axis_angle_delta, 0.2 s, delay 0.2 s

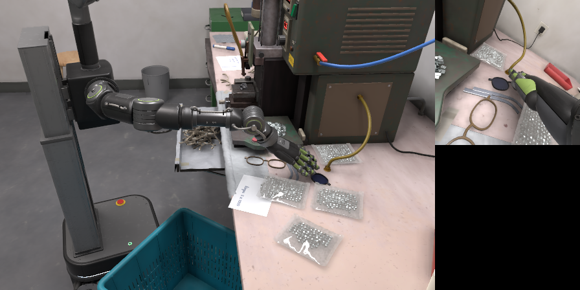R 572 -535 812, 12 15 -98, 83 -55 2, 26, tips 54 94 69, 28 131 87, 5 140 91, -18 128 93, -41 111 79. Camera 37 -1323 1488, 30 79 -54, 94 -35 0

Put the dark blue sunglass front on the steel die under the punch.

position: 2.1 -0.7 -2.7; rotation: -0.28 -0.96 0.01 0.4; gripper: 2.6; thumb: 0.0 0.0 0.0; index: 0.0 0.0 0.1; middle: 0.0 0.0 0.0; ring: -0.1 0.5 -0.6; little: -0.1 0.2 -0.3
